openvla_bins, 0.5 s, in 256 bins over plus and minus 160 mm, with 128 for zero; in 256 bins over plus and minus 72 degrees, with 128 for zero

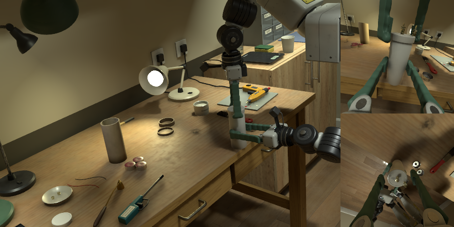R 224 -17 1369, 14 91 39, 3 -40 92, 80. L 241 59 1398, -73 -8 68, 65 -38 66, 52. Camera 691, -14 -91 -39

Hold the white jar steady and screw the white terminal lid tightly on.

128 129 128 116 55 97 165 128 128 128 128 128 128 88
